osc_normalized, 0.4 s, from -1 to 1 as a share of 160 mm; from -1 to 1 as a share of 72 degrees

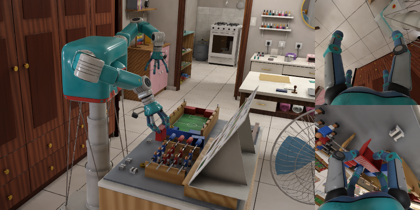R 438 -358 95, 48 -11 -87, 19 98 -2, 54, tips 0 -34 123, 25 0 121, 0 33 123, -25 0 121. L 271 361 186, -1 0 -100, 0 -100 0, 126, tips 0 73 123, 73 0 123, 0 -73 123, -73 0 123. Base. Camera 649 -1681 675, -16 93 -33, 98 19 4

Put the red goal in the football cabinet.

[0.034, 0.096, 0.264, -0.018, 0.024, 0.062, 0.37, 0.000, 0.000, 0.000, 0.000, 0.000, 0.000, 0.000, 0.000, 0.000, 0.000, 0.000, 0.000, 0.000, 0.000, 0.000, 0.000, 0.000, 0.000, -1.00, 0.000, 0.000, 0.000, 0.000, 0.000, 0.000, 0.000, 0.000, 0.000, 0.000, 0.000, 0.000, 0.000, 0.000, 0.000]
